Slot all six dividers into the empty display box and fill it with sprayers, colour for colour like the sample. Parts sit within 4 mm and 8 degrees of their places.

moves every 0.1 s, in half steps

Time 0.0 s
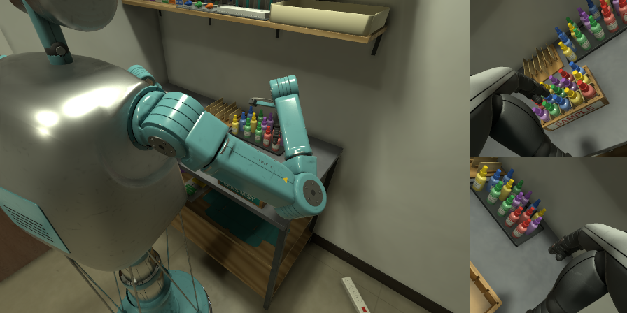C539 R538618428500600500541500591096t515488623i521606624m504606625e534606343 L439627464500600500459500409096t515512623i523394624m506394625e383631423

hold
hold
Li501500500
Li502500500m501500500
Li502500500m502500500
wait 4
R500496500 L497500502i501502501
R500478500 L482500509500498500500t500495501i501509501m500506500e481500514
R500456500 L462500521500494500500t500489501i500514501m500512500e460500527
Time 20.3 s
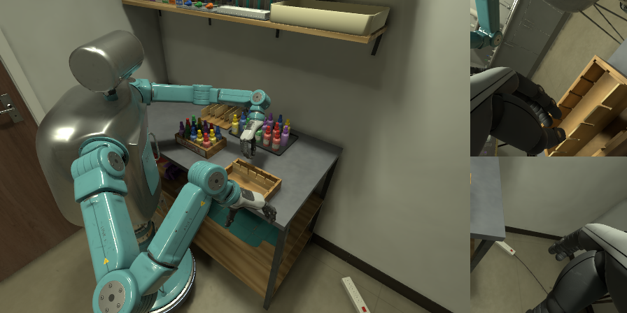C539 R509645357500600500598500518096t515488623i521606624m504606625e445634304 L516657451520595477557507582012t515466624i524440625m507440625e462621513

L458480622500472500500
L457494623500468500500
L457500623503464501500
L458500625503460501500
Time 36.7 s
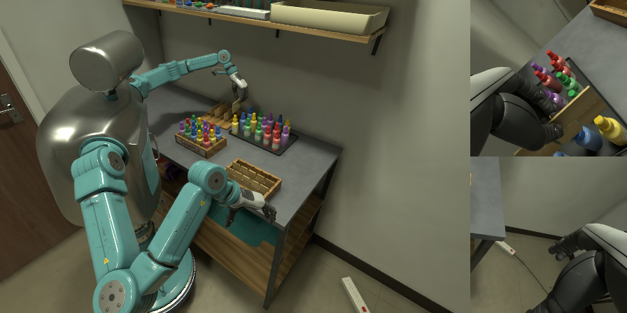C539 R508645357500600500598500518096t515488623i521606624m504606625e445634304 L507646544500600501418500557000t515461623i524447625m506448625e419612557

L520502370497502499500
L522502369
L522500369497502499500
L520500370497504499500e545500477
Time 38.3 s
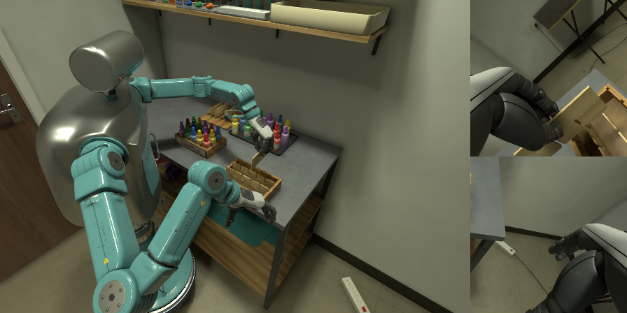C539 R508645357500600500598500518096t515488623i521606624m504606625e445634304 L526648435502600498421503562000t515461623i524447625m506448625e463613512

L513552426e515518441
L508560460
L502546485499502498500
L500526496
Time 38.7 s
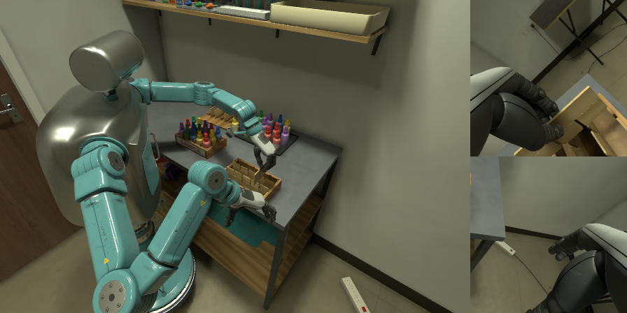C539 R509645357500600500598500518096t515488623i521606624m504606625e445634304 L527658427503600498422503562000t515461623i524447625m506448625e466617503

L500512500499500498500
Lt500490497i498505498
hold
hold
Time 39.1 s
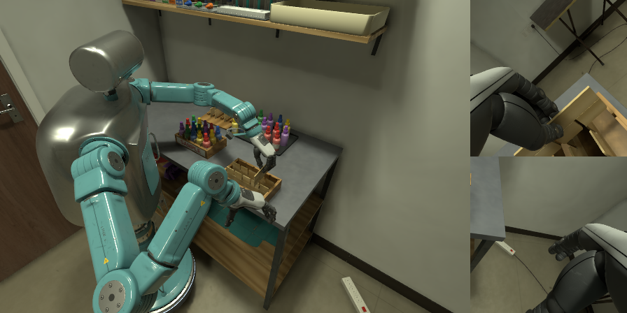C539 R509645357500600500598500518096t515488623i521606624m504606625e445634304 L527659427503600498422504562000t515461624i523447625m506448625e465618503

L503508501497504499500
L504516502496508498500
L503518501497508499500
L500514500
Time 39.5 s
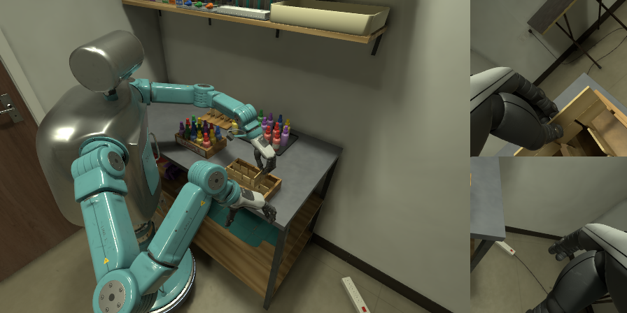C539 R509645357500600500598500518096t515488623i521606624m504606625e445634304 L528662428504600496424506565000t515461624i523447625m506448625e465620504

L499516498
L500522500
L500534500
L500542500
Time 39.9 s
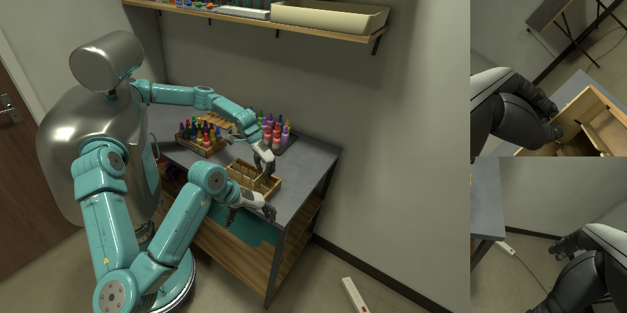C539 R509645357500600500598500518096t515488623i521606624m504606625e445634304 L528667427504600496425506565000t515461624i523447625m506448625e465623504

L500548500
L500548500
L500538500
L500526500
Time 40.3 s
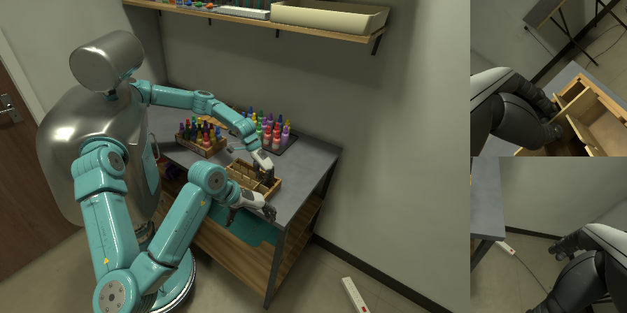C539 R509645357500600500598500518096t515488623i521606624m504606625e445634304 L528676427504600496425506565000t515461624i523447625m506448625e464628503

L500512500
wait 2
Lt500492498i500504499m500505498
Lt500497499i500501499m500502499
L500498500t500501500i500499500m500499500
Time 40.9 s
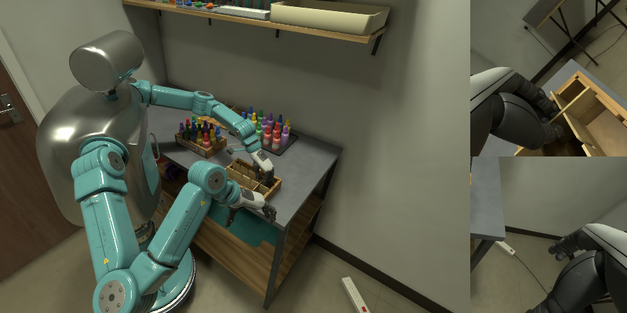C539 R509645357500600500598500518096t515488623i521606624m504606625e445634304 L528677427504600496425506565000t515462624i523447625m507447625e463629503

L500496500t500501500i499499500m500499500
L500492500t500502500i500498500m500498500
L501484502t500502500i500497500m500497500
L501466502t500506500i500494500m500493500e504476507
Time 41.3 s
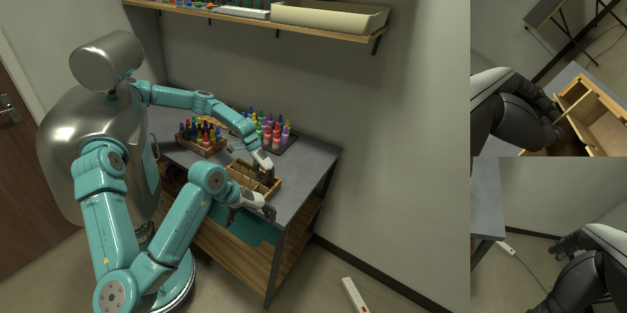C539 R509645357500600500598500518096t515488623i521606624m504606625e445634304 L528674428504600496424506565005t514464624i523444625m507444625e463628503

L499448506t500505500i500494500m500493500
L494428528
L488418557t501501500i501498500
L481434592500498500500m500499500
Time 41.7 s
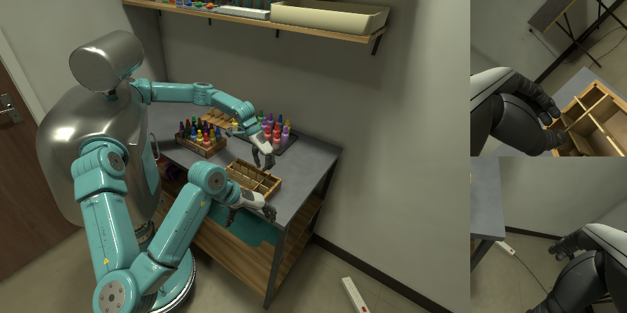C539 R509645357500600500598500518096t515488623i521606624m504606625e445634304 L526659436504600496424506565015t515468624i523439625m507438625e463621510

L476460616501498502500e461480597
L474482629501498502500e450488602
L473494632501498502500
L473502632501496502500
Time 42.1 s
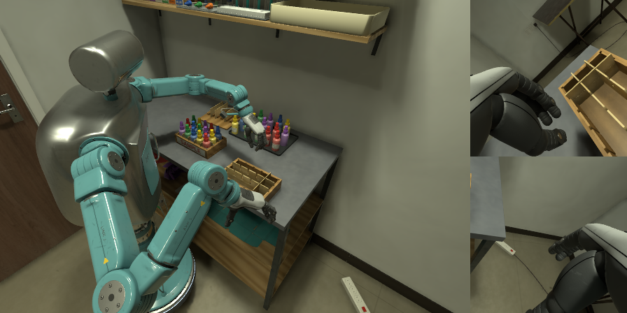C539 R509645357500600500598500518096t515488623i521606624m504606625e445634304 L520656462504600496423505564015t515468624i524439625m507438625e453618530

L473500632502496503500
L472500630
L472500630501498502500e427494564
L473502632501496502500e425488558
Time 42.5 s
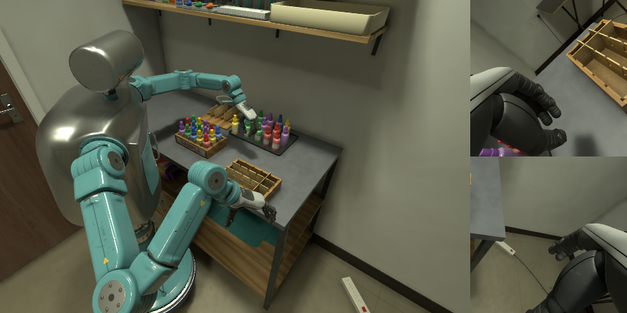C539 R509645357500600500598500518096t515488623i521606624m504606625e445634304 L514656490503600497422504562015t515468624i524439625m507438625e438618546

L473500632502496503500
L472502630502496503500
L473500632503496501500
L473500632503496501500
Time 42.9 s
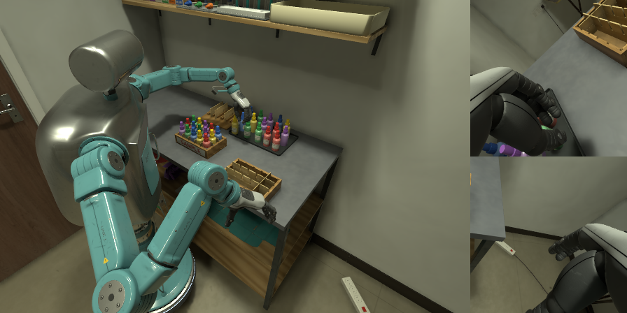C539 R509645357500600500598500518096t515488623i521606624m504606625e445634304 L508656518502600498420503560015t515468624i524439625m507438625e423617555

L472500630502496503500
L472500630502496503500
L473500632
L473500632503498501500e475488509
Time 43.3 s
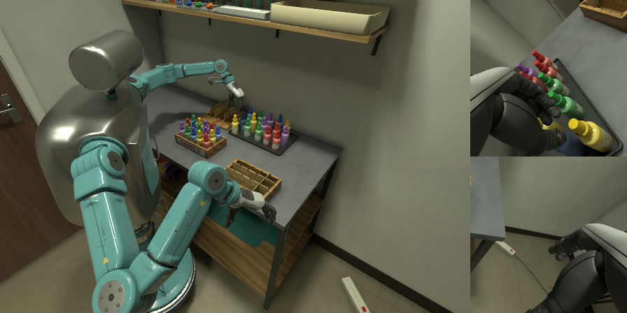C539 R508645357500600500598500518096t515488623i521606624m504606625e445634304 L502656545501600499419501558015t515468624i524439625m507438625e414616558

L472504630503496501500
L474514629
L475530624501498502500
L480552597
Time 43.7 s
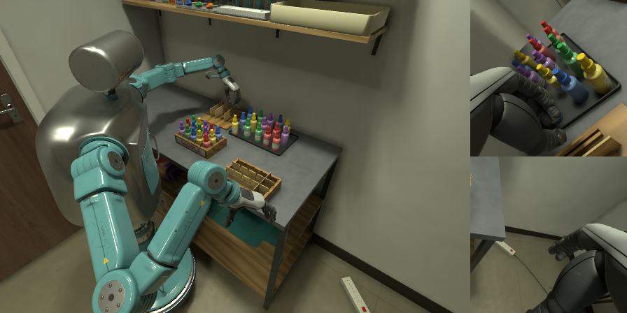C539 R508645357500600500598500518096t515488623i521606624m504606625e445634304 L496660572501600499417501556015t515468624i524439625m507438625e414615558

L486568565
L493560535
L500540514
L501518502
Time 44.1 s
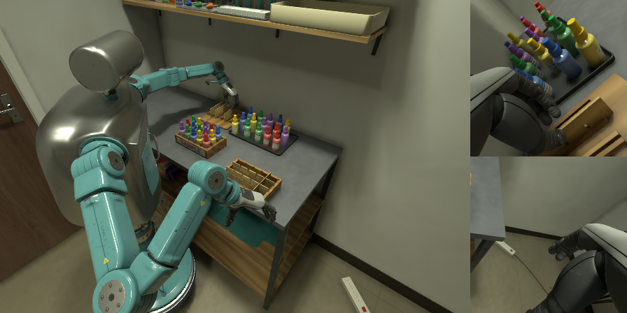C539 R509645357500600500598500518096t515488623i521606624m504606625e445634304 L495671578500600499417501556015t515468624i524439625m507438625e418619557

L500506500
hold
hold
hold
L501516497501498502500t500496500i500503500m500505500
